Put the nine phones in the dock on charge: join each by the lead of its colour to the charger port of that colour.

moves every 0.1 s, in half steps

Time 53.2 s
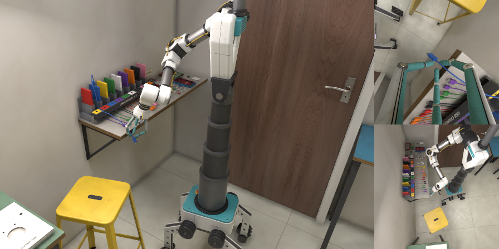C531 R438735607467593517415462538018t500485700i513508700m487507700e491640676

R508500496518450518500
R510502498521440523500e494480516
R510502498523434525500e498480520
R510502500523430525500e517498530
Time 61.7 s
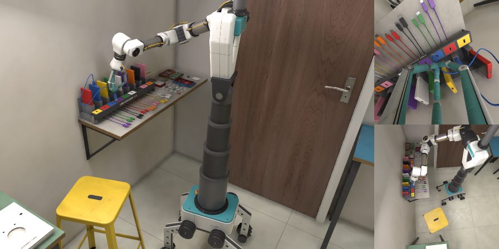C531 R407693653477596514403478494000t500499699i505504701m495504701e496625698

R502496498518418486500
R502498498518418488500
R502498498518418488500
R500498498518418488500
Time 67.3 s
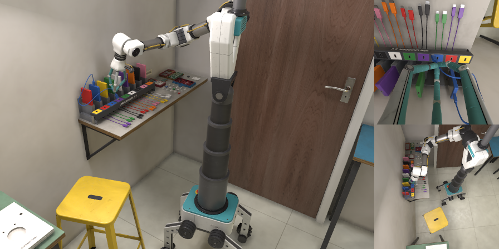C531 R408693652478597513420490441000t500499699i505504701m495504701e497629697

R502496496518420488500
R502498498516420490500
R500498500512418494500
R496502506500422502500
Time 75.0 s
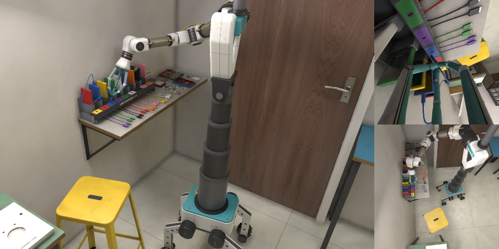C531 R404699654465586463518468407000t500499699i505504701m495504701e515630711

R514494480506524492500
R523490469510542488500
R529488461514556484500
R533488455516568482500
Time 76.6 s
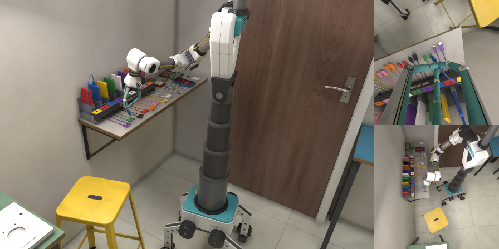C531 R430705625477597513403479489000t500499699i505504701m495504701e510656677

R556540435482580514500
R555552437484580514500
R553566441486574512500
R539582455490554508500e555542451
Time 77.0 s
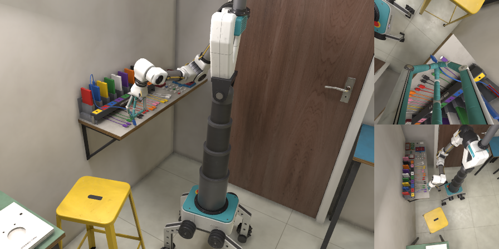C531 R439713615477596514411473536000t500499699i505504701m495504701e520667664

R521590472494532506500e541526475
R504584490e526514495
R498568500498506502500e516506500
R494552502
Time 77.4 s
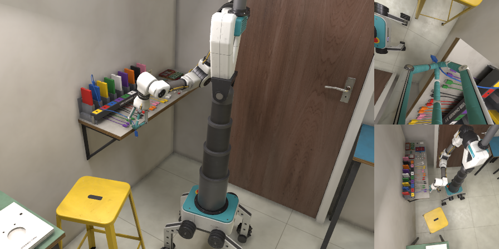C531 R441728612477596515417472549000t500499699i505504701m495504701e525671661

R492538504t500521491i471482484
R494524502t500513494i479487489m522486488
Rt500498498i495496495m505496495
Rt500488500i506502498m494502498
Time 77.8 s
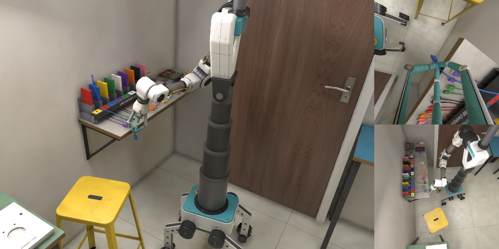C531 R440733613476596514418473549000t500498699i505504701m495504701e526671661

Rt500487501i508504499m492504499
Rt500491502i507505500m492505500
Ri504503501m496503500
Ri500501500m499500500
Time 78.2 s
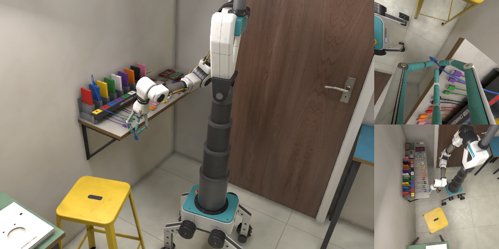C531 R440733613476596514418472549018t500485700i513508699m487508700e526671661

Ri499500500
Ri499499500
Rm501500500
hold
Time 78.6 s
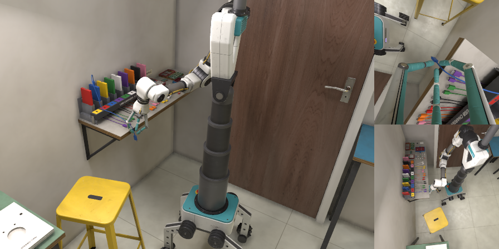C531 R440733613476596514418472549017t500485700i513507700m487507700e526671661

hold
hold
R500508496504500508500t500503499i497498499m503498499
R500516496510500516500t500507497i492495497m508495497
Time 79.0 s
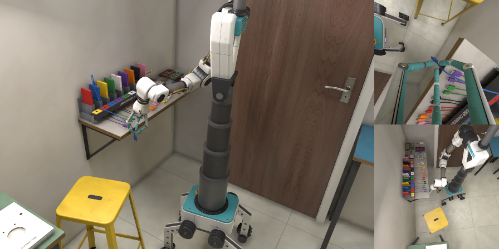C531 R440733613476596514418472549016t500486700i513507700m488507700e526671661

R500522494517500526500t500503499i497498499m503498499
R502522494519500534500t500499501i501501501m499501501
R502516492519500532500
R504508494515498528500
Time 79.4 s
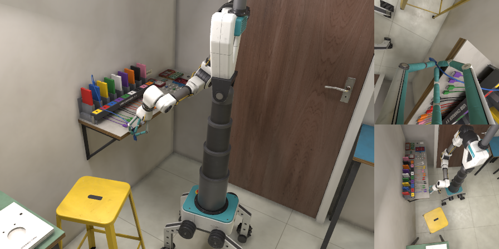C531 R439737613460589524424454546010t500488699i510506699m490506699e531673660

R504502494510498518500
hold
R500498498502500504500
R500498498t500503500i498499500m502499500
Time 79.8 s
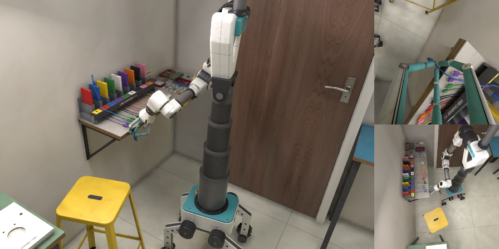C531 R439737613453584527428446543011t500488700i510506699m490506699e532673660

Rt500505500i496498500m504497500
Rt500505500
Rt500505500i496497500m504497500
Rt500506500i496497500m505497500
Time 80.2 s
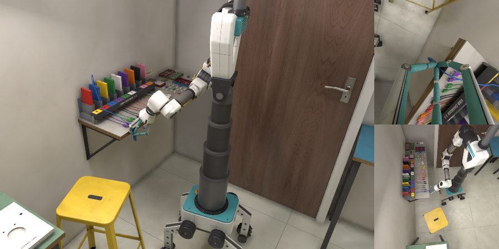C531 R439737613453584528428446543003t500493700i507504700m493504700e533673660

Rt500506500i495497500
Rt500507499i494497499m506497499
Rt500505499i493496499m507496499
Rt500504498i497498498m508495498
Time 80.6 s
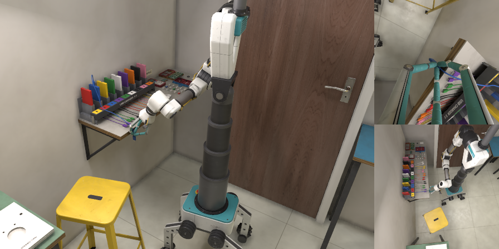C531 R439737613453584528428446543002t500494701i506504701m494504701e533673660

Rt500509496i492495496m508495496
Rt500514495i486492493m514491493
Rt500518493i479488491m519488490
Ri480488491
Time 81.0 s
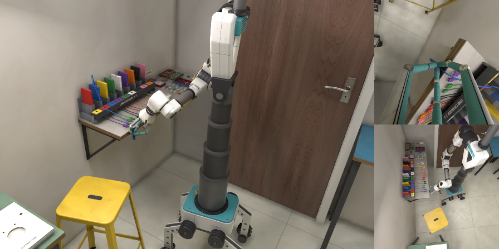C531 R439737613453584528428446543000t500496700i506504700m495505701e532673660

hold
hold
R510482494498500496500t500522490i474485486m526483486
R520464488496500492500t500524489i472483485m529482484e496498506
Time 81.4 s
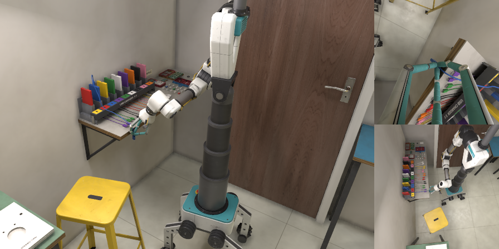C531 R439737613453584527428446543000t500496700i505504700m495505701e533673660

R533438479492500486500i472483485e496498502
R541420475490500482500t500523490e494500498
R545402473487500476500e490500490
R540390481487500474500e482498486
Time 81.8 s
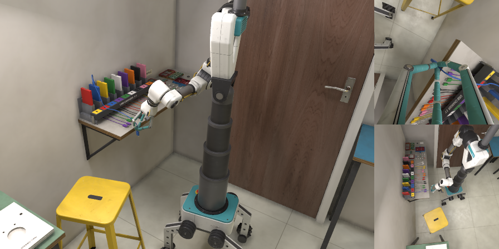C531 R445727609460589523424454545000t500497700i505503700m496505700e532673660

R516386502487500474500e468490489
R487392530489500476500e454484499
R457410555490498480500
R434426570492498484500
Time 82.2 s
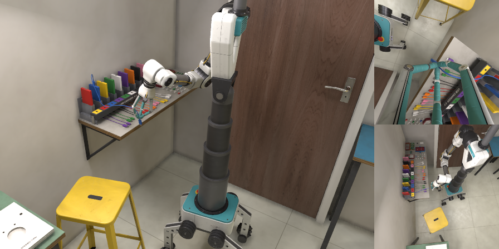C531 R446707612475596515418471549000t500497700i505503700m496505700e525671659

R424440578494498488500
R418444582496500492500
R418448582496500494500
R416450582496500496500e441454539
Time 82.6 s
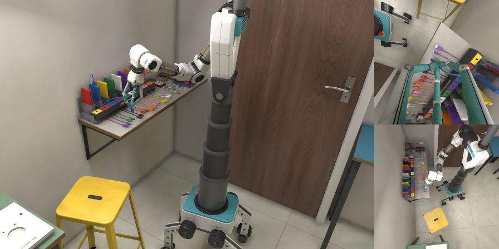C531 R433698625481597511416478549000t500497700i505503700m496505700e515665664

R416454582
R416460584496498506500
R416470584496498516500
R418480584495498526500
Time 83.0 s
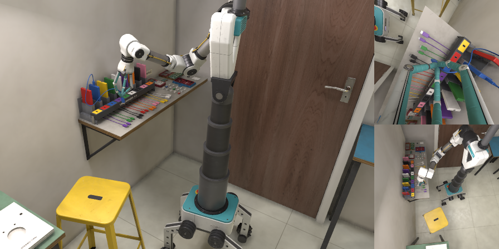C531 R419692640479597509416478549000t500497700i505503700m496505700e508658671

R420490578497498532500
R428502572499498534500
R445516551499498528500
R465528531500498518500
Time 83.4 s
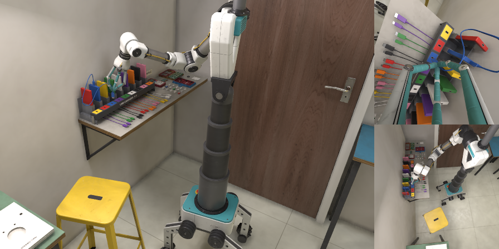C531 R405691652463592507420464548000t500497700i505503700m496504700e511657678

R482522514
hold
hold
hold
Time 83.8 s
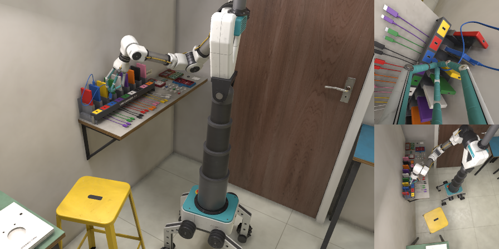C531 R402694654459591506421461548000t500497700i505503700m496504700e513658679

hold
R504498492504490494500
R506496488510480488500
R508496480518464480500
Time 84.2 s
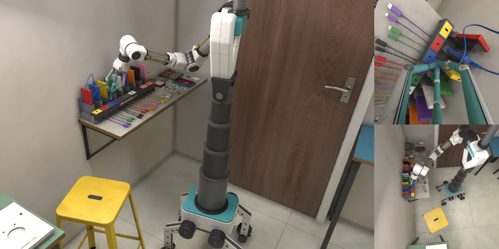C531 R403695653462592507417463541000t500497700i505503700m496504700e512657679

R511494476525452473500
R511494474529440471500e444450511
R509494476531434471500
R508496482529428475500
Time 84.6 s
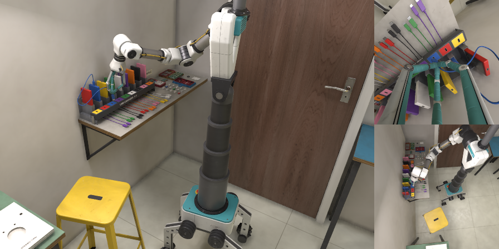C531 R405694650475596512404474504000t500497700i505503700m496504700e504650680

R506496488524424481500
R504496494520422484500
R502498498518420488500
R502498498518420488500
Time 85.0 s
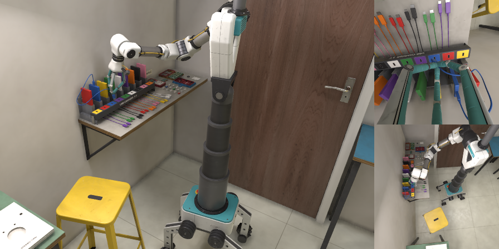C531 R406694649478597513410485458000t500497700i505503700m495504700e499643684

R502498498518420488500
R502496496518420488500i471483485
R502498498518420490500
R500498498516420490500
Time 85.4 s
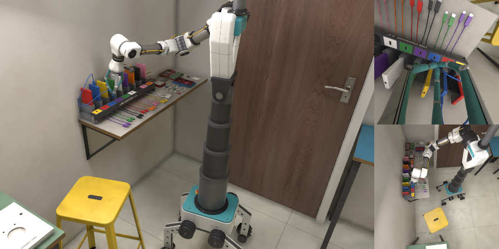C531 R406694649478597513439497421000t500497700i505503700m495504700e498638689

R498498498514420488500
R494500502506420482500
R488502508499422478500
R480504514487426470500
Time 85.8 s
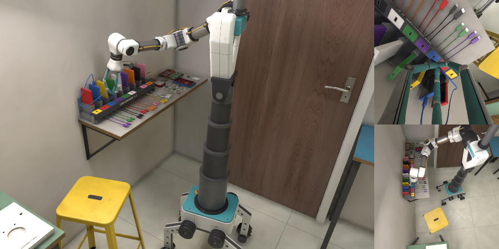C531 R405695650484598507481503402000t500497700i505503700m495504700e495632692

R476506515481432466500
R474506511479442467500
R478508509481452472500
R486514504486466480500
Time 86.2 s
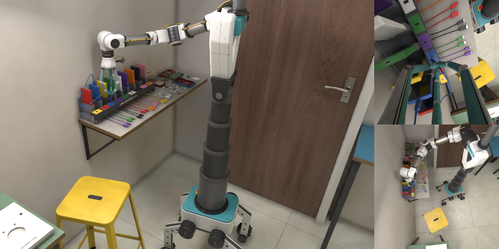C531 R402697652503600492513492401000t500497700i505503700m495504700e488624689

R492518502492478488500
R498516500
hold
hold
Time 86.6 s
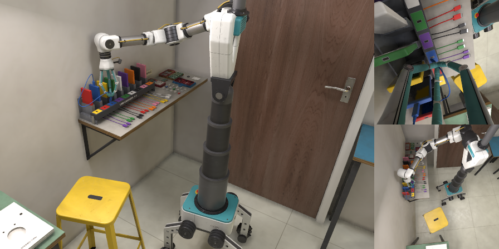C531 R401700652507599490520489403000t500497700i505503700m495504700e485623685

hold
hold
hold
R508496492502512504500
R516494484504526508500
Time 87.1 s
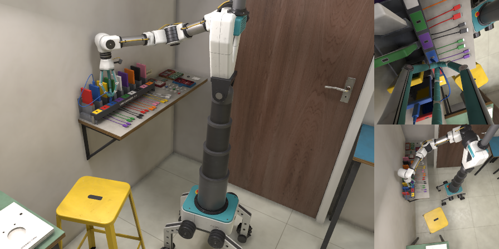C531 R402700652505599491516490402000t500497700i505503700m495504700e485624685

R529492475506544514500
R535490467510558518500e543532535
R541490463510570520500
R543490459510576520500
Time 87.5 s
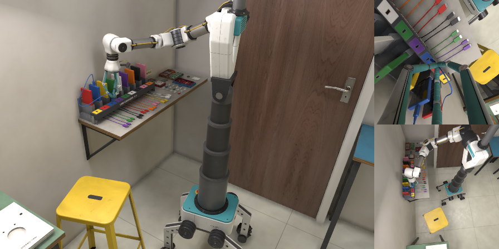C531 R406699648495600495489495401000t500497700i505503700m495504700e492629691

R547494455508580520500
R549496451508582520500
R551500447506584520500
R551506445502584518500
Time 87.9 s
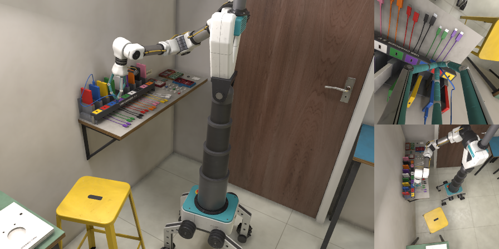C531 R414698640482598507441494420000t500497700i505503700m495504700e499638690

R553514443496584516500
R555520443492584514500
R559524441488584514500
R559528439486582512500
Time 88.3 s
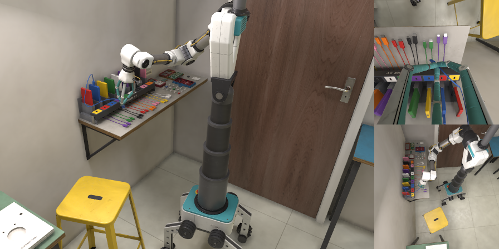C531 R423702631478597512411485457000t500497700i505503700m495504700e504649682

R559530439484582512500
R559532441484582512500
R561534439484582514500e555564437
R561534439482582514500e560560435
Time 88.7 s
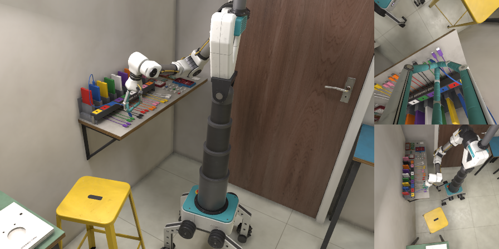C531 R433708621477596513403476505000t500497700i505503700m495504700e513661672

R559546439482582514500
R555560441484578512500
R543578455488558510500
R527590473494536506500
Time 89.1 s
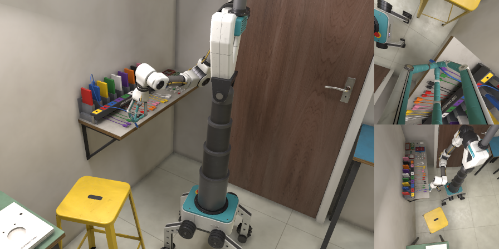C531 R441718612476596514415473545000t500498700i505503700m495504701e524670660

R510584488
R500570498e516506500
R494552502498502500500e506500506
R492540504i472484485e502498508
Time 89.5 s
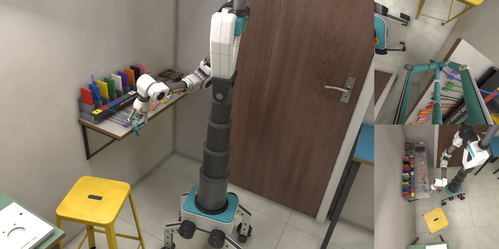C531 R441730612477596514417473549000t500498700i505503700m495504701e528672658

R494524504t500515493i480488489m520487489
Rt500500498i495497496m504496496
R498502498t500489500i506503499m493502499
Rt500488501i507504500m492503500
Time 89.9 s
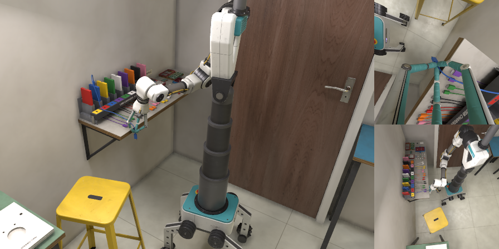C531 R440733613477596514417473550005t500491699i508504699m492505699e528672659

Rt500489501i507505500m491504500
Rt500497500i504503500m496502500
R502498498i501501500m499500500
hold
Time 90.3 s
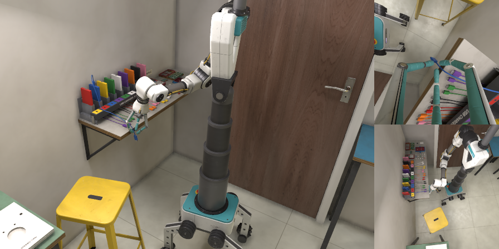C531 R440733613477596514417473549018t500485699i513508699m486508699e527672659

Rm501500500
Rm501500500
hold
hold
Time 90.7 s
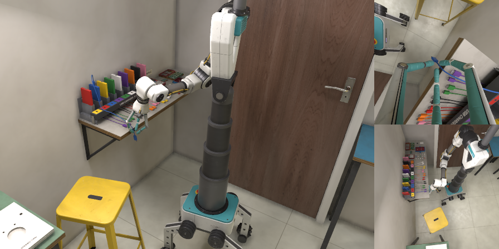C531 R440733613477596514417473549017t500485699i513508699m487507700e528672659

hold
hold
hold
hold
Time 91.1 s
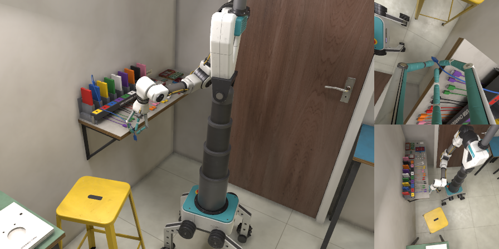C531 R440733613477596514417473549017t500485699i513508699m487507700e528672659

hold
hold
hold
hold
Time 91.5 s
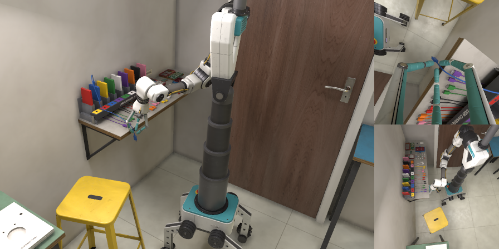C531 R440733613477596514417473549017t500485699i513508699m487507700e528672659

R502514496508500512500t500498500i502501500m498501500
R502530494513500522500
R504540492517500528500t500498500m498501500
R506540492517500528500
